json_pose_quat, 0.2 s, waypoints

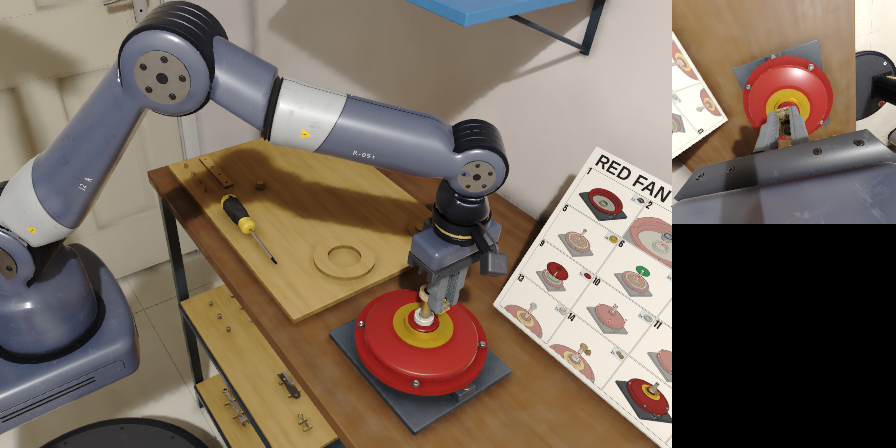R 508 -368 146, 0 1 -100, -100 1 0, 17. Base. Camera 52 -738 715, 46 63 -62, 82 -57 3
{"arm": {"position": [0.508, -0.368, 0.146], "rotation": [0.003, -0.702, 0.712, 0.003], "gripper": 0.017}, "base": [0.000, 0.000, 0.000]}

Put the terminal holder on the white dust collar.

{"arm": {"position": [0.508, -0.368, 0.144], "rotation": [0.002, -0.702, 0.712, 0.002], "gripper": 0.014}}
